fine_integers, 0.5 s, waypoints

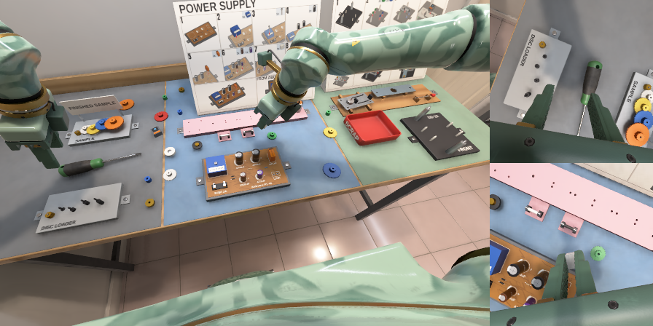R 509 -142 92, 28 22 -94, 60 -80 0, 11. L 478 331 136, -5 36 -93, 99 14 1, 46. Base. Head -12 58. Camera 164 -15 464, 52 -11 -85, -21 -98 0
50902,-14172,9203,-28253,-9473,-5126,1073,47755,33146,13558,-18590,-21508,-3554,4635,0,0,0,-2138,10078

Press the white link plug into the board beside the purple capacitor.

43495,-14783,9213,-23891,-16480,-4313,0,47760,33134,13582,-18600,-21509,-3570,4635,1,0,-3,-2134,10069
